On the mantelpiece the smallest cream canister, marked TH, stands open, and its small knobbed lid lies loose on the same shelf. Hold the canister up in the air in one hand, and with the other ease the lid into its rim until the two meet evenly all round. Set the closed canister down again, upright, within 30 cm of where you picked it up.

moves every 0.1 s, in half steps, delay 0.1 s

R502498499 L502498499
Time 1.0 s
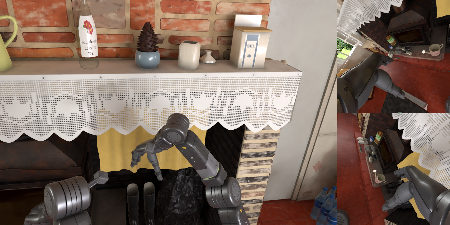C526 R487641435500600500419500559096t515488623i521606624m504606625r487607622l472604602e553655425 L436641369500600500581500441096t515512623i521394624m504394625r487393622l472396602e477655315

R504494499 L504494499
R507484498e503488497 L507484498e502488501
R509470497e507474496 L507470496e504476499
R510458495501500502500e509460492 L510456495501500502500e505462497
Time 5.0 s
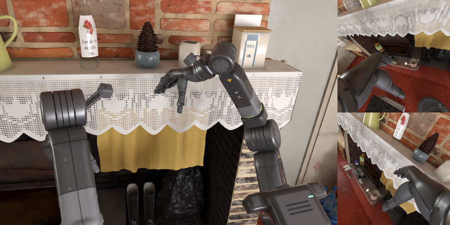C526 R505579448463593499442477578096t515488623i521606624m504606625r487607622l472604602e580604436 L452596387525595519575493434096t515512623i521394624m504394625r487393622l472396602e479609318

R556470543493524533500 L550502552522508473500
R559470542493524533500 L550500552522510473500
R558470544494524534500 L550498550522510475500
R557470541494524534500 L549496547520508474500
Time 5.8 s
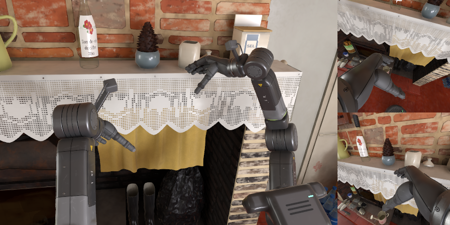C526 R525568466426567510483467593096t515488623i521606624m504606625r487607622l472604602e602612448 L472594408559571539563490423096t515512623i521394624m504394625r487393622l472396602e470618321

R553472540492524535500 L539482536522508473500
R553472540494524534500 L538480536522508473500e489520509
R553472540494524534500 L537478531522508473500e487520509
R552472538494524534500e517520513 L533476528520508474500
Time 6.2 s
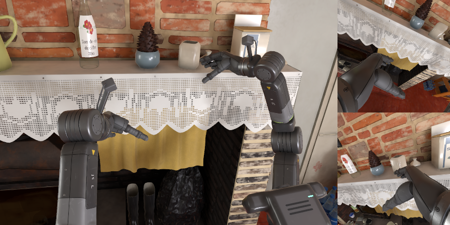C526 R535562475415549520506470595096t515488623i521606624m504606625r487607622l472604602e609616451 L480590416572553544557490418096t515512623i521394624m504394625r487393622l472396602e468622323

R552472538494524536500e513518514 L532472526522510473500
R551474540494524536500 L528474525522510473500
R551472540492524535500 L526472524522508473500
R549472539493524533500 L525470522520508474500
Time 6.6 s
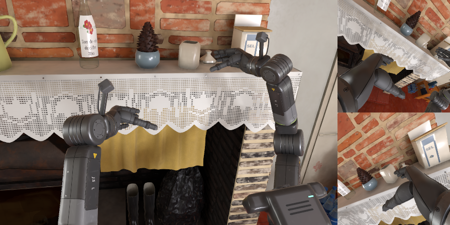C526 R545556484410529533527478594096t515488623i521606624m504606625r487607622l472604602e612620453 L487585422583533545550493413096t515512623i521394624m504394625r487393622l472396602e466627327

R544476542494524534500 L522470519520508474500
R536480548494524534500 L521470514522508475500
R519490556495524532500 L517474513519508476500
R504498557494520527500 L514476510516506480500
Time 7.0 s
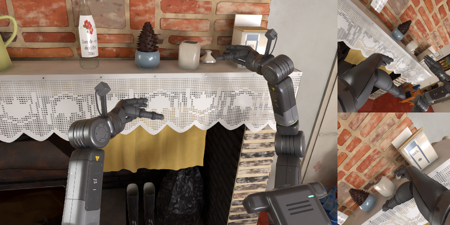C526 R554552494412510546545491589096t515488623i521606624m504606625r487607622l472604602e614622454 L491578426589513544544497410096t515512623i521394624m504394625r487393622l472396602e464631331

R496504551496516522500 L509482505513506485500
R496502534498510514500 L504488501509504490500
R498500514 L501492498504502495500
R500498500499502502500
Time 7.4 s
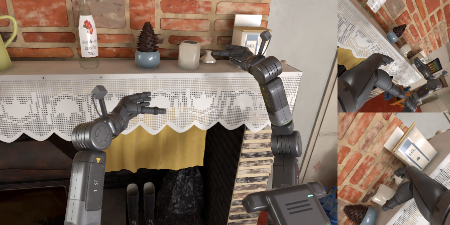C526 R553552504416500554554500584096t515488623i521606624m504606625r487607622l472604602e612624456 L493575428591501541541500409096t515512623i521394624m504394625r487393622l472396602e464635334

hold
hold
hold
hold
hold
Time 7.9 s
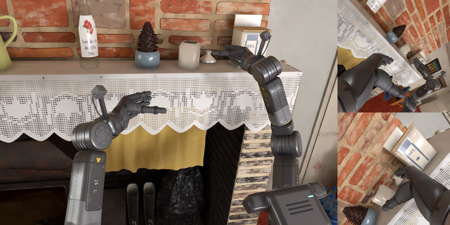C526 R553552504416500555555500584096t515488623i521606624m504606625r487607622l472604602e612624456 L493575428591500541541500409096t515512623i521394624m504394625r487393622l472396602e464635334

R500494494 L502498494
R500494492 L502496492
hold
hold
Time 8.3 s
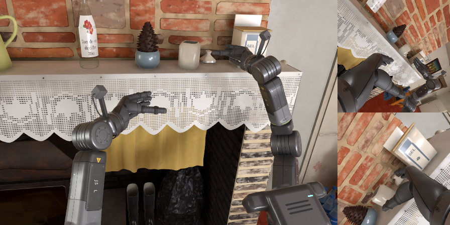C526 R553552504416500555555500584096t515488623i521606624m504606625r487607622l472604602e612624456 L493575428591501541541500409096t515512623i521394624m504394625r487393622l472396602e464635334

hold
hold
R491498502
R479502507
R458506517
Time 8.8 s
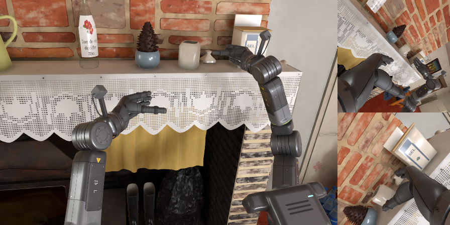C526 R553552504416500555555500584096t515488623i521606624m504606625r487607622l472604602e612624456 L493575428591501541541500409096t515512623i521394624m504394625r487393622l472396602e464635334

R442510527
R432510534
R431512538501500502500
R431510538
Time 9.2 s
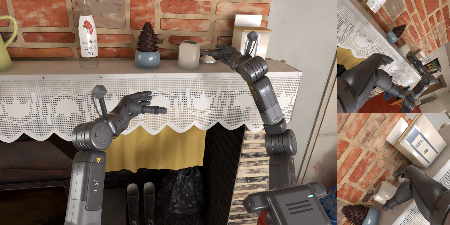C526 R543554510416500555555500584096t515488623i521606624m504606625r487607622l472604602e606623457 L493575428591501541541500409096t515512623i521394624m504394625r487393622l472396602e464635334

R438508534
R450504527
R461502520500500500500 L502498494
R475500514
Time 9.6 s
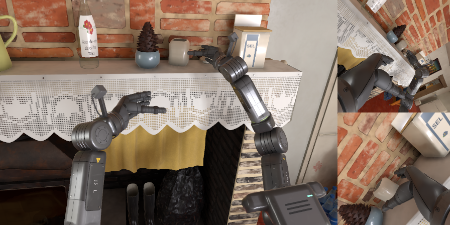C526 R530556518416499555555500584096t515488623i521606624m504606625r487607622l472604602e598623457 L493575428591501541541500409096t515512623i521394624m504394625r487393622l472396602e464635334

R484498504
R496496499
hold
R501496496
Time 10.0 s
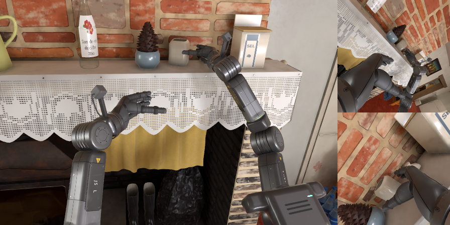C526 R526556520416499555555500584096t515488623i521606624m504606625r487607622l472604602e594622457 L493575428591501541541500409096t515512623i521394624m504394625r487393622l472396602e464635334

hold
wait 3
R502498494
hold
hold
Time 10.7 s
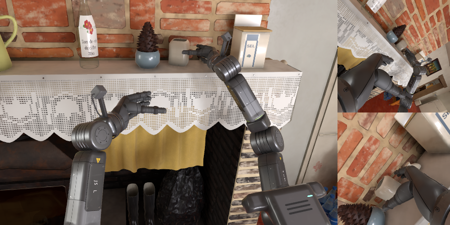C526 R526556520416499555555500584096t515488623i521606624m504606625r487607622l472604602e594622457 L493575428591501541541500409096t515512623i521394624m504394625r487393622l472396602e464635334

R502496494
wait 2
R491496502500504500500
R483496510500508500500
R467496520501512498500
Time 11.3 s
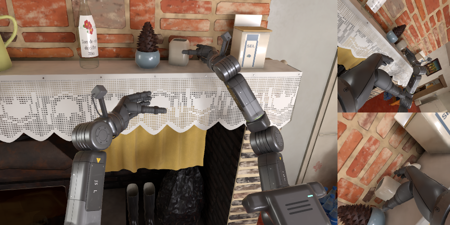C526 R526556521417500556556501583096t515488623i521606624m504606625r487607622l472604602e594622456 L493575428591501541541500409096t515512623i521394624m504394625r487393622l472396602e464635334

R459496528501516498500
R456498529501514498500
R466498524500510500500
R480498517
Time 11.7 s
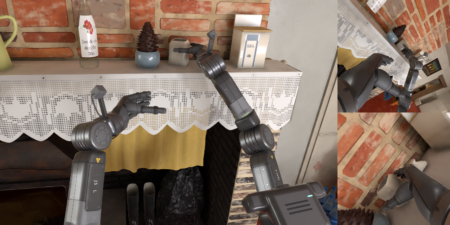C526 R518556527422501563563500578096t515488623i521606624m504606625r487607622l472604602e583618452 L493575428591500541541500409096t515512623i521394624m504394625r487393622l472396602e464635334

R491496508
R498496501502502501500
hold
R500498494
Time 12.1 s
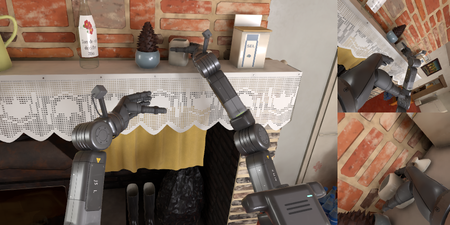C526 R516556530423500564564500577096t515488623i521606624m504606625r487607622l472604602e578617450 L493575428591501541541500409096t515512623i521394624m504394625r487393622l472396602e464635334

hold
hold
hold
Rt500505501i500495501m500494500r500495500l500496502
Rt500511501i500489501m500489500r500489500l500492504
